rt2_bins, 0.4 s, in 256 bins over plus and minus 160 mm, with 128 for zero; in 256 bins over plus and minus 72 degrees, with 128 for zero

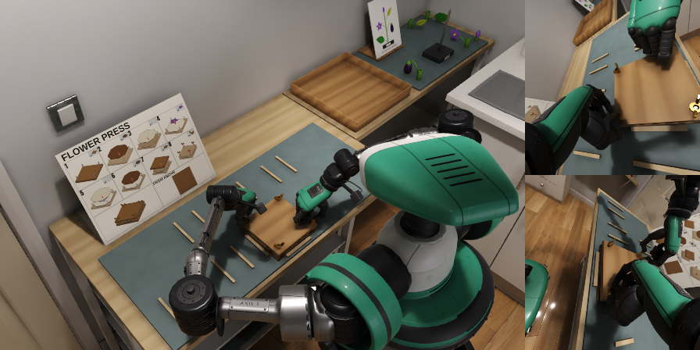R 375 -66 49, 0 -1 -100, 39 92 -1, 7, tips 17 31 107, 18 63 108, 7 43 74, -10 40 66, -21 39 60. L 507 69 60, -1 2 -100, -40 92 3, 6, tips 18 -32 106, 18 -62 107, 6 -44 74, -10 -40 66, -21 -39 59. Base. Camera -199 653 1173, 52 -48 -71, -68 -73 0

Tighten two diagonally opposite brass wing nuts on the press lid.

0 127 127 128 129 129 61 237 129 129 127 128 128 128 128 128 128 128 128 128 128 128 128 127 128 128 128 127 195 237 128 129 128 128 128 129 128 128 129 128 128 128 128 128 128 128 128 128
